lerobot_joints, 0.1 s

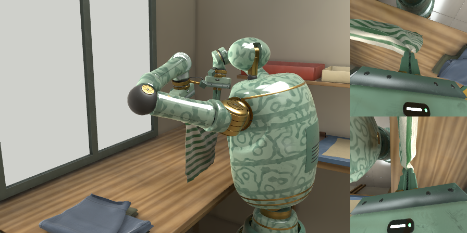R joints 131 45 -81 134 155 -102 18, 334 -116 325, 0 20 -98, 96 27 5, 2. L joints 128 56 -75 137 161 -111 -55, 326 166 329, 0 -20 -98, -4 98 -20, 3. Torso joints 212. Base. Camera -390 1366 685, 52 -82 -25, -84 -53 -1
{"right_j1.pos": 130.6, "right_j2.pos": 45.3, "right_j3.pos": -80.6, "right_j4.pos": 133.8, "right_j5.pos": 154.8, "right_j6.pos": -102.3, "right_j7.pos": 17.6, "right_grip.pos": 2, "left_j1.pos": 127.7, "left_j2.pos": 55.9, "left_j3.pos": -75.3, "left_j4.pos": 136.9, "left_j5.pos": 161.4, "left_j6.pos": -110.6, "left_j7.pos": -55.3, "left_grip.pos": 3, "t1.pos": 211.6, "forward.pos": 0.0, "left.pos": 0.0, "turn_left.pos": 0.0}

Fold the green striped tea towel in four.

{"right_j1.pos": 135.5, "right_j2.pos": 45.0, "right_j3.pos": -80.5, "right_j4.pos": 139.5, "right_j5.pos": 156.3, "right_j6.pos": -97.9, "right_j7.pos": 27.6, "right_grip.pos": 0, "left_j1.pos": 127.3, "left_j2.pos": 56.7, "left_j3.pos": -75.0, "left_j4.pos": 136.6, "left_j5.pos": 163.2, "left_j6.pos": -111.8, "left_j7.pos": -61.8, "left_grip.pos": 5, "t1.pos": 211.7, "forward.pos": 0.0, "left.pos": 0.0, "turn_left.pos": 0.0}
